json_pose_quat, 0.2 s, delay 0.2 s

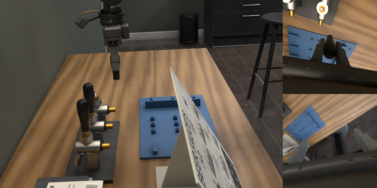R 456 20 511, 0 0 -100, 0 -100 0, 110. L 525 364 198, 0 -1 -100, 42 -91 1, 26. Camera 67 1291 552, 35 -85 -40, -93 -36 -5
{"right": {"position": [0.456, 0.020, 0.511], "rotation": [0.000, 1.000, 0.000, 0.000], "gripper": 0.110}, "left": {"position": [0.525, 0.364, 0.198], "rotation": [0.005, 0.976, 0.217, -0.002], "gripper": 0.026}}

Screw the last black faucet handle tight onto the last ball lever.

{"left": {"position": [0.563, 0.416, 0.196], "rotation": [0.002, 0.956, 0.295, 0.003], "gripper": 0.000}}
